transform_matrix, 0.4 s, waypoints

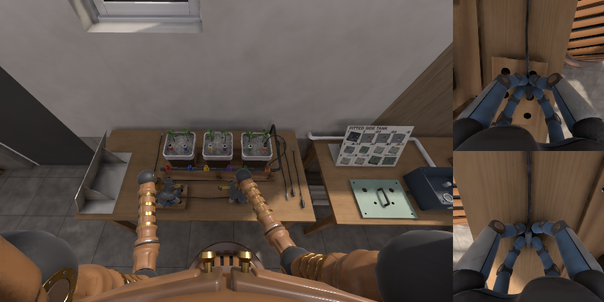R 487 -64 6, 0 6 -100, 74 -67 -4, 26, tips 0 -22 179, 23 0 179, 0 23 178, -23 0 178. L 457 289 67, 2 -23 -97, -64 -75 17, 17, tips 0 14 179, 14 -2 179, 2 -23 178, -23 2 177. Base. Head 0 57. Camera 103 1 1116, 54 0 -84, 0 -100 0
right matrix: 0.670 0.742 0.002 0.487 0.741 -0.669 0.055 -0.064 0.043 -0.035 -0.998 0.006; gripper: 0.026; thumb: 0.000 -0.022 0.179; index: 0.023 0.000 0.179; middle: 0.000 0.023 0.178; ring: -0.023 0.000 0.178
left matrix: 0.770 -0.638 0.019 0.457 -0.618 -0.752 -0.230 0.289 0.161 0.165 -0.973 0.067; gripper: 0.017; thumb: 0.000 0.014 0.179; index: 0.014 -0.002 0.179; middle: 0.002 -0.023 0.178; ring: -0.023 0.002 0.177
base: 0.000 0.000 0.000
head: 0.000 0.999

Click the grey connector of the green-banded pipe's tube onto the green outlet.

right matrix: 0.669 0.743 0.001 0.485 0.742 -0.668 0.059 -0.064 0.044 -0.039 -0.998 0.004; gripper: 0.018; thumb: 0.000 -0.013 0.179; index: 0.015 0.000 0.179; middle: 0.000 0.023 0.179; ring: -0.023 0.000 0.179
left gripper: 0.002; thumb: 0.000 0.007 0.175; index: 0.003 0.000 0.173; middle: 0.000 -0.015 0.174; ring: -0.017 0.000 0.174
